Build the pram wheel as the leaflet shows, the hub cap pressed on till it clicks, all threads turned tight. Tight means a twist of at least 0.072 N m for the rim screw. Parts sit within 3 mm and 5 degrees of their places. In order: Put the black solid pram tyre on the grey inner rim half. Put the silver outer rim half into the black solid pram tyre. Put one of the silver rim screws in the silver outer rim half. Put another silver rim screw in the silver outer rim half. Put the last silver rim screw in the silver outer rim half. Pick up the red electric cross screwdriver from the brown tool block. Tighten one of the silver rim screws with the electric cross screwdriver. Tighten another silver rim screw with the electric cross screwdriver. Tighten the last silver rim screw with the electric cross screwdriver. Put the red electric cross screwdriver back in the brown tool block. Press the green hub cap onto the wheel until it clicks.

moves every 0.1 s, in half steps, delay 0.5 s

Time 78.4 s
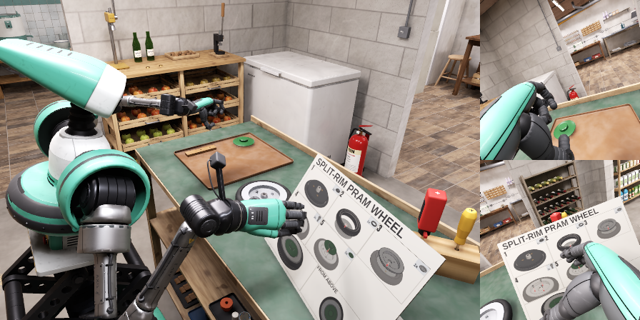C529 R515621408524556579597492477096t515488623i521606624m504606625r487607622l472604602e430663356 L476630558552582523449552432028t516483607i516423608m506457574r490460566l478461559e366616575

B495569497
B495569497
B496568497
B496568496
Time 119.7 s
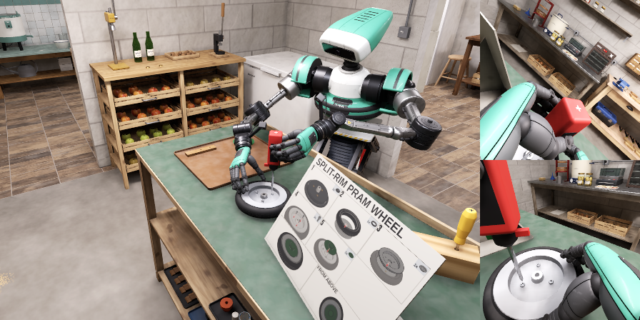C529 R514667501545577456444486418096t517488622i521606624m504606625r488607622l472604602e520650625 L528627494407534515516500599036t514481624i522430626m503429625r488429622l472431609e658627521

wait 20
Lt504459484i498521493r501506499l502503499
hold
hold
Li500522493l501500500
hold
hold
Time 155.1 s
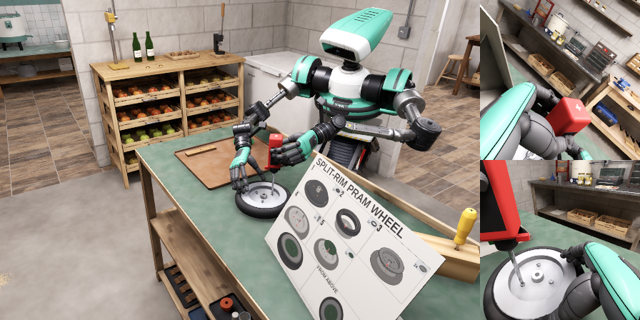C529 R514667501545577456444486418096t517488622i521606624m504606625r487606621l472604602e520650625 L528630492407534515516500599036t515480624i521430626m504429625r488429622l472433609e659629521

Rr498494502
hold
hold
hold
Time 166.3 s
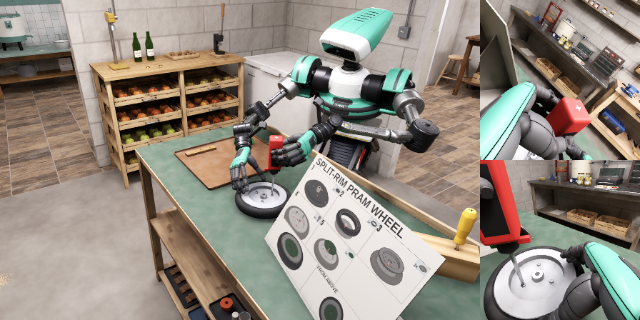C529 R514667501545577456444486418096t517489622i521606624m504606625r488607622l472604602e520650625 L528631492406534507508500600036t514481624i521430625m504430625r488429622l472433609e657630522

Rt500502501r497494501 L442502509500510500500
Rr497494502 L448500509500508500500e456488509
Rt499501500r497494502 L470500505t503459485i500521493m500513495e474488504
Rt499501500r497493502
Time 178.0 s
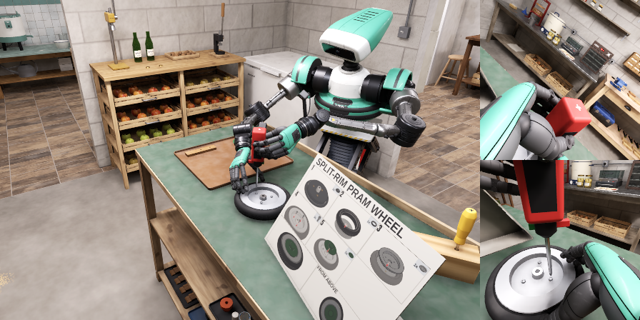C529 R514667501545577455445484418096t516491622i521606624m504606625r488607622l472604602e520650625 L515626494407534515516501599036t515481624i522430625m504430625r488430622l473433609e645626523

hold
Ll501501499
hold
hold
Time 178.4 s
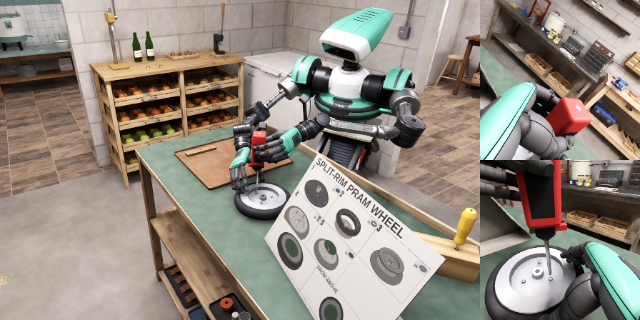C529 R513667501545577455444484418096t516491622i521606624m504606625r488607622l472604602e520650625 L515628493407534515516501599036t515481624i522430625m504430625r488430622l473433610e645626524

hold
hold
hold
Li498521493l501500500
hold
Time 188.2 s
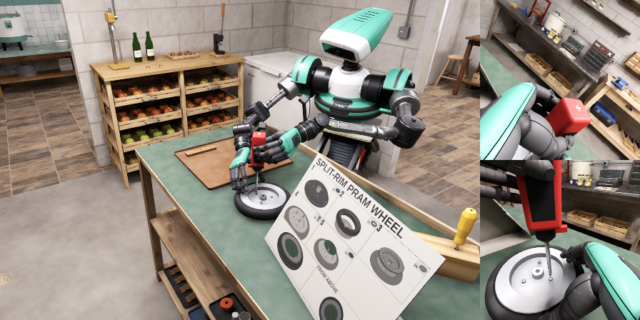C529 R513667501545577455445485418096t516491623i521606624m504606625r488607621l472604602e520650625 L515629493407534515516501599036t515481624i521430626m504430625r488429622l472433609e645627524

L498516498
L498516498
hold
Rt500501500
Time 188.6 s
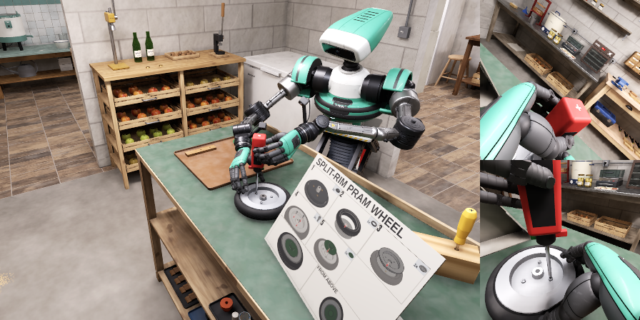C529 R514667501545577455445485418096t516491623i521606624m504606625r488607621l472604602e520650625 L515630494407534515516501599036t515481624i521430626m504430625r488429622l473433609e646628524

hold
hold
hold
hold
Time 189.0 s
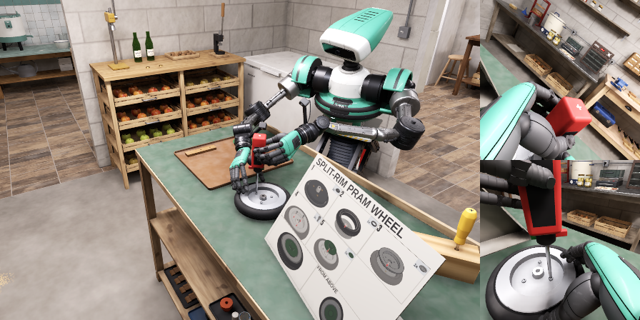C529 R514667501545577455445485418096t516492623i521606624m504606625r487607621l472604602e520650625 L515630494407533515516502599036t516481624i522430626m505430625r488430622l473433609e646629524

Rr496493502
Lt501459485r500505499
hold
hold
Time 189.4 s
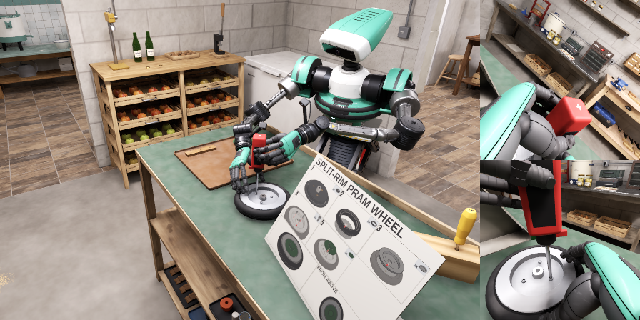C529 R514667501545577455445485418096t516492623i521606624m504606625r487608621l472604602e520650625 L515630494407533515516502599036t516481624i522430626m505430625r488430622l473433609e646629524

hold
Rr497492502
hold
hold
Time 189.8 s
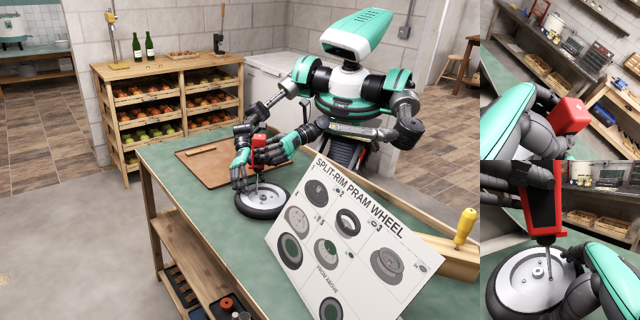C529 R514667501545577455445485418096t516491623i521606624m504606625r487607621l472604602e520650625 L515630494407533515516502599036t516481624i521430626m505430625r488430622l473433609e646629524

Rt500502501
hold
hold
hold
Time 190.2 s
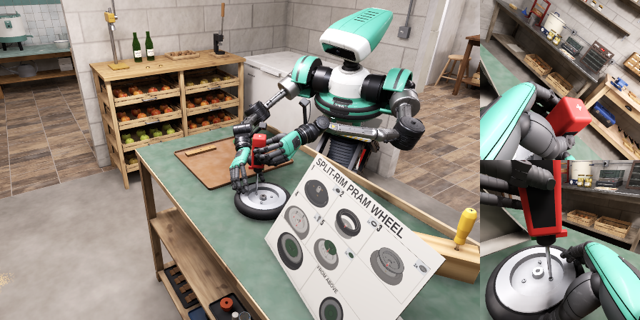C529 R514667501545577455445485418096t516491623i521606624m504606625r487607621l472604602e520650625 L515630494407533515516502599036t516481624i521430626m505430625r488430622l473433609e646629524

Rt500501500
hold
Lt500459485i499521493r500506499
Rr497492502
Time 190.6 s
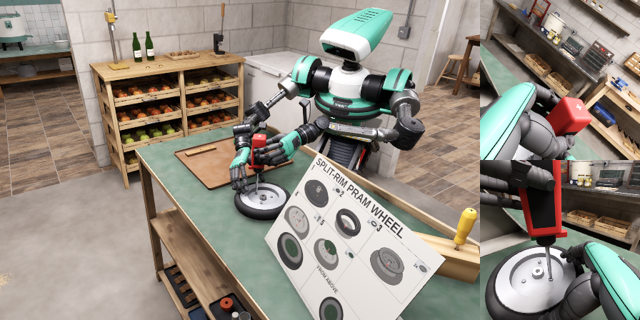C529 R514667501545577455445485418096t516491623i521606624m504606625r487607621l472604602e520650625 L515630494407533515516502599036t516481624i521430626m505430625r488430622l473433609e646629524

hold
hold
hold
hold
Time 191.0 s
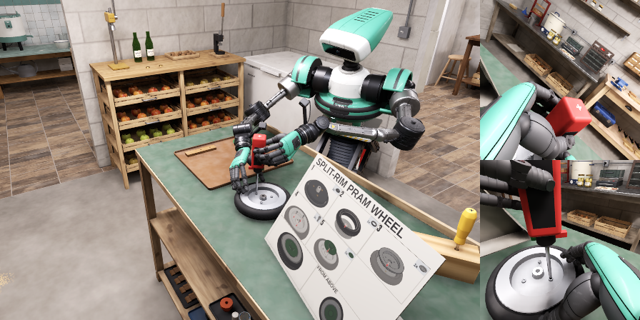C529 R514667501545577455445485418096t516491623i521606624m504606625r487607621l472604602e520650625 L515630494407533515516502599036t516481624i521430626m505430625r488430622l473433609e646629524

hold
hold
hold
hold
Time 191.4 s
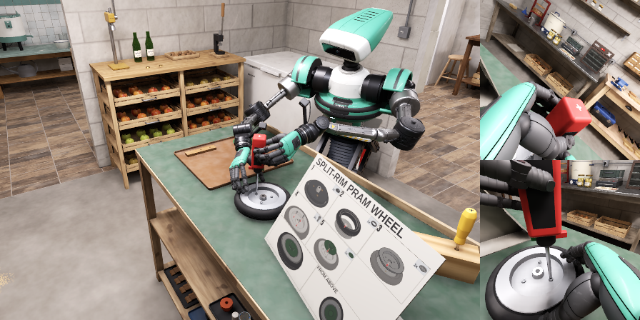C529 R514667501545577455445485418096t516491623i521606624m504606625r487607621l472604602e520650625 L515630494407533515516501599036t516481624i521430625m505430625r488430622l473433609e646629524

hold
Rt499502501
hold
hold
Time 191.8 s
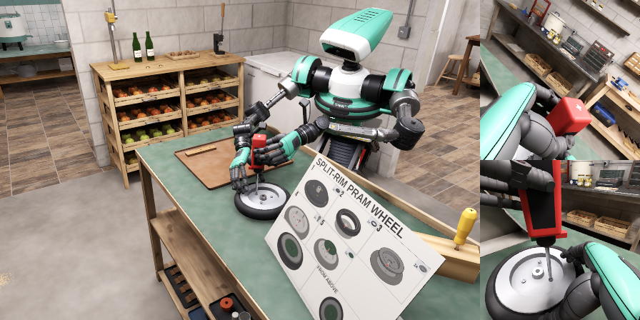C529 R514667501545577455445485418096t516491623i521606624m504606625r487607621l472604602e520650625 L515631494407533515516501599036t516481624i521430625m505430625r488430622l473433609e646629524

Rt499501500
hold
hold
hold
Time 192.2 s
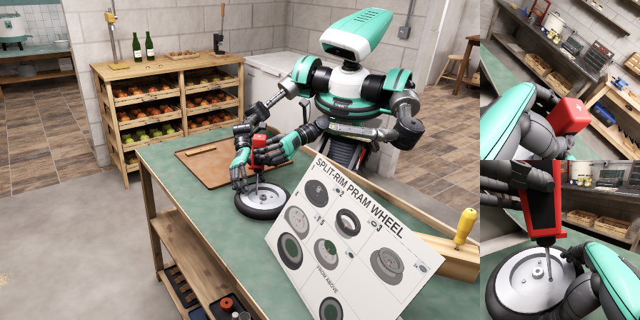C529 R514667501545577455445485418096t516491623i521606624m504606625r487607621l472604602e520650625 L515631494407533515516501599036t516481624i521430625m505430625r488430622l473433609e646629524

Rr497492502
hold
hold
Rt500501500
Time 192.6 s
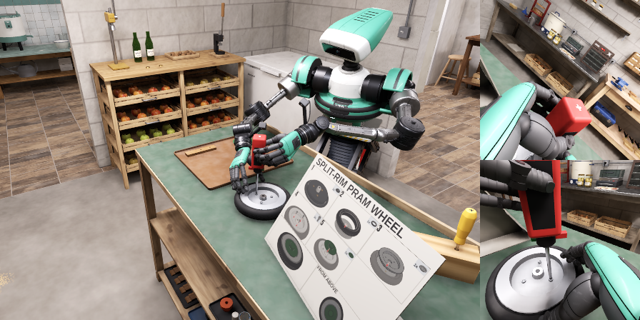C529 R514667501545577455445485418096t515491623i521606624m504606625r487607621l472604602e520650625 L515631494407533515516501599036t516481624i521430625m505430625r488430622l473433609e646629524

hold
hold
Lt499459485
hold
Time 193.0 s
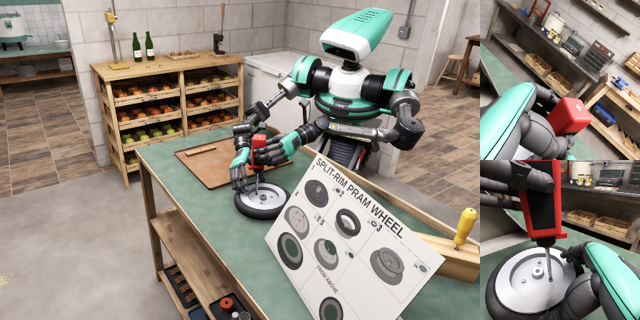C529 R514667501545577455445485418096t515491623i521606624m504606625r487607621l472604602e520650625 L515631494407533515516501599036t516481624i521430625m505430625r488430622l473433609e646629524

Rr497491502
hold
hold
hold
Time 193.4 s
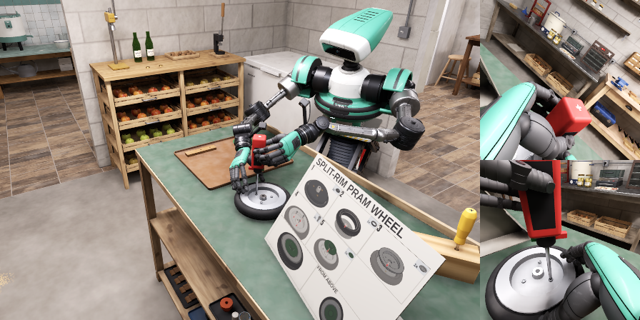C529 R514667501545577455445485418096t516491623i521606624m504606625r487607621l472604602e520650625 L515631494407533515516501599036t516481624i521430625m505430625r488430622l473433609e646629524

Lr501507498
Rt499502501
hold
hold
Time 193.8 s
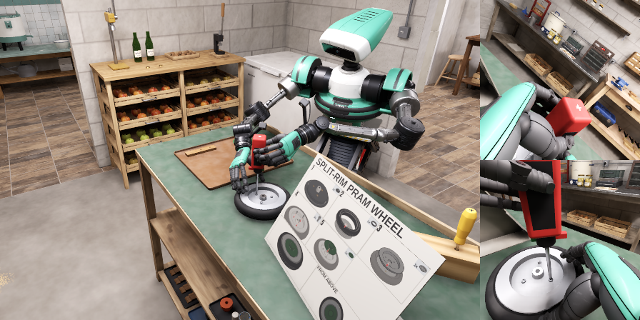C529 R514667501545577455445485418096t516491623i521606624m504606625r487607621l472604602e520650625 L515631494407533515516501599036t515481624i521430625m504430625r488430622l473433609e646629524

Rt499501500
hold
hold
Rr498492503
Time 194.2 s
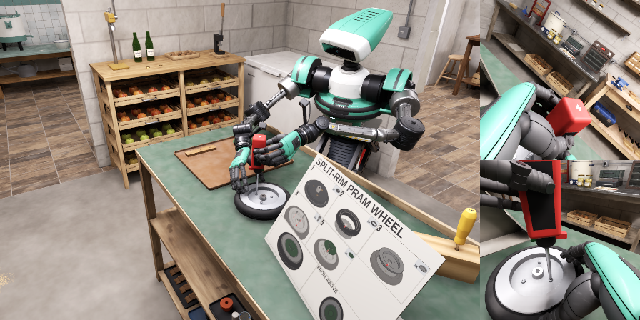C529 R514667501545577455445485418096t516491623i521606624m504606625r487607621l472604602e520650625 L515631494407533515516501599036t515481624i521430625m504430625r488430622l473433609e646629524

hold
hold
Rr497492502
hold
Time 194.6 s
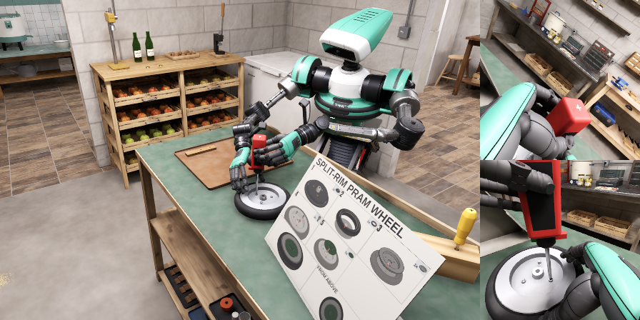C529 R513667501545577455445485418096t516491623i521606624m504606625r487607621l472604602e520650625 L515631494407533515516501599036t515481624i521430625m504430625r488430622l473433609e646629524

hold
hold
hold
Rr497492501
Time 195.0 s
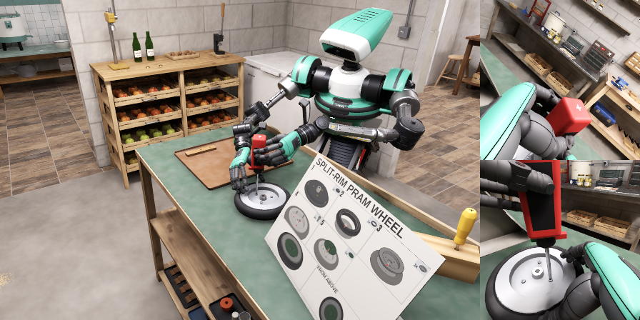C529 R513667501545577455444485418096t516491623i521606624m504606625r488607622l472604602e520650625 L515631494407533515516501599036t515481624i521430625m504430625r488430622l473433609e646629524

hold
hold
hold
hold
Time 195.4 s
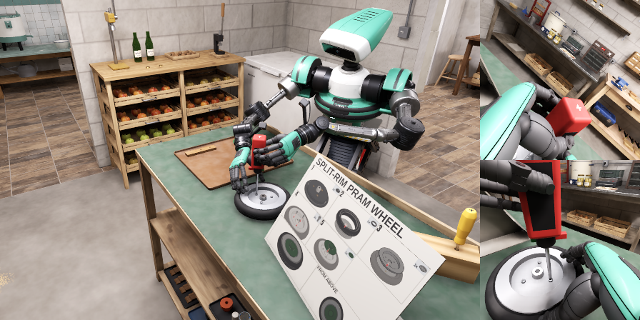C529 R513667501545577455444485418096t516491623i521606624m504606625r488607622l472604602e520650625 L515631494407533515516501599036t515481624i521430625m504430625r488430622l473433609e646629524

hold
hold
hold
Rr497492503
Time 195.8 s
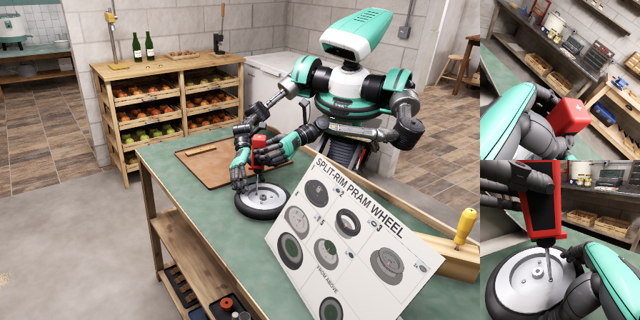C529 R514667501545577455445485418096t516491623i521606624m504606625r488607621l472604602e520650625 L515631494407533515516501599036t515481624i521430625m504430625r488430622l473433609e646629524

hold
hold
hold
hold
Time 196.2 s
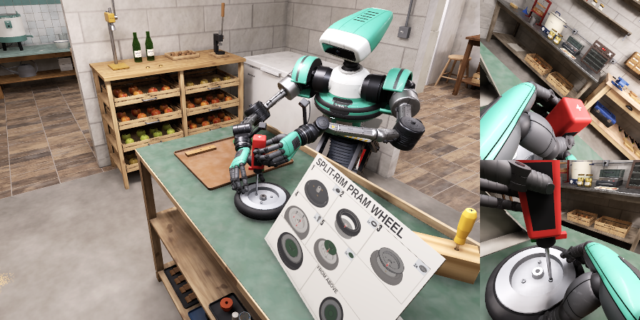C529 R514667501545577455445485418096t516491623i521606624m504606625r488607621l472604602e520650625 L515631494407533515516501599036t515481624i521430625m504430625r488430622l473433609e646629524

hold
hold
hold
Lt499458484i499520494m500512496r500504499
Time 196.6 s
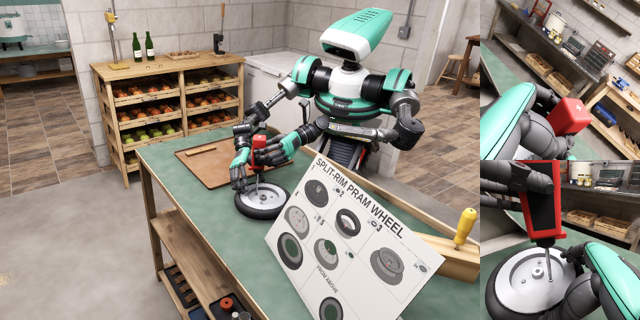C529 R513667501545577455444485418096t516491623i521606624m504606625r488607622l472604602e520650625 L515631493407534514515501599036t516481624i521430625m504430625r488431621l473434609e646629524

Rr497493501
Rt500498500
Rt500496500
Rr497498501
